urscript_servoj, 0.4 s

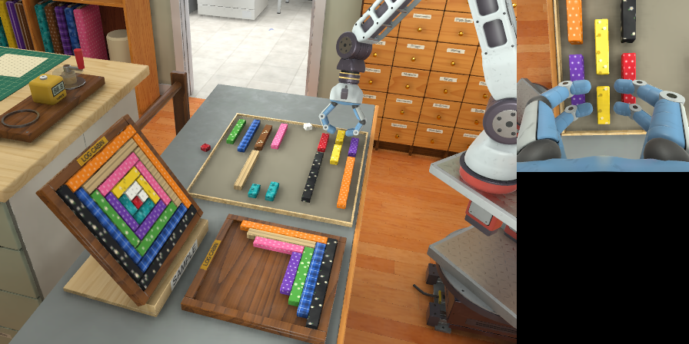R joints 58 21 124 32 45 -37, 616 -302 35, 27 27 -92, 70 -71 0, 29, tips 18 -23 131, 18 23 131, -18 23 131, -18 -23 130. Torso joints 290. Base. Camera 1444 629 758, -42 -70 -58, -87 50 2
servoj([1.0076, 0.3657, 2.1645, 0.5572, 0.7828, -0.6511])
rq_move(196)
set_thumb([0.018, -0.023, 0.131])
set_index([0.018, 0.023, 0.131])
set_middle([-0.018, 0.023, 0.131])
set_ring([-0.018, -0.023, 0.130])
set_torso([0.290])
set_base([0.000, 0.000, 0.0000])

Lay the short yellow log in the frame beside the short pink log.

servoj([1.0085, 0.3931, 2.1672, 0.5703, 0.7609, -0.6805])
rq_move(218)
set_thumb([0.018, -0.019, 0.131])
set_index([0.018, 0.015, 0.131])
set_middle([-0.018, 0.015, 0.131])
set_ring([-0.018, -0.015, 0.130])
set_base([0.000, 0.000, 0.0001])
